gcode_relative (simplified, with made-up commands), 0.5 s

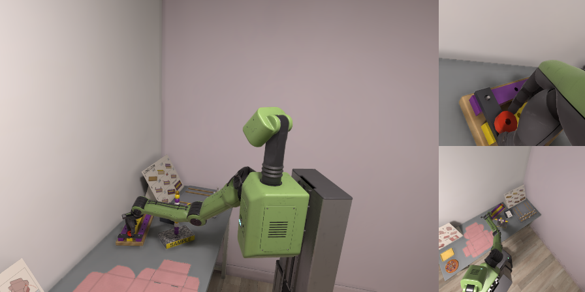R 588 -517 71, 1 0 -100, 53 -85 0, 17, tips 14 24 125, 15 67 125, 7 44 71, -10 41 64. Base. Camera 320 745 895, -13 -96 -26, -99 12 6

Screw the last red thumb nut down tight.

G91 G1 X0.0 Y0.0 Z0.0 A0.0 B0.0 C0.0 S9.4
M100 (thumb) -18.1 8.2 0.1
M100 (index) 18.0 -8.3 0.0
